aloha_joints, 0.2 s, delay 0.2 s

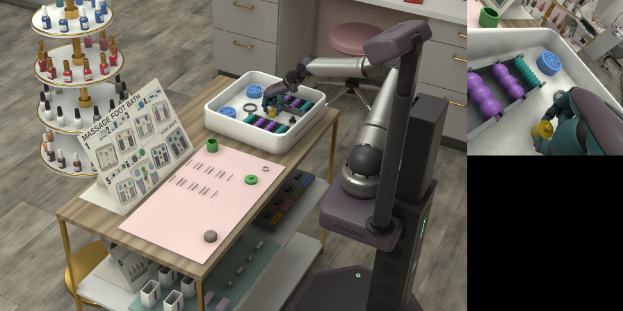R joints 85 57 73 93 -39 40 -30, 528 -256 51, 0 0 -100, 95 30 0, 9, tips 14 31 124, 15 65 125, 7 45 62, -10 42 56, -22 41 51. Torso joints 549. Base. Camera -449 1700 1474, 41 -69 -60, -86 -51 0
[1.483, 1.002, 1.276, 1.621, -0.679, 0.696, -0.515, 0.10, 0.014, 0.031, 0.124, 0.015, 0.065, 0.125, 0.007, 0.045, 0.062, -0.010, 0.042, 0.056, -0.022, 0.041, 0.051, 0.549, 0.000, 0.000, 0.000]

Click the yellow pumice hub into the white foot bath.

[1.485, 0.994, 1.282, 1.621, -0.672, 0.706, -0.514, 0.00, 0.017, 0.043, 0.121, 0.017, 0.054, 0.122, 0.007, 0.045, 0.062, -0.011, 0.042, 0.056, -0.021, 0.041, 0.051, 0.549, 0.000, 0.000, 0.000]
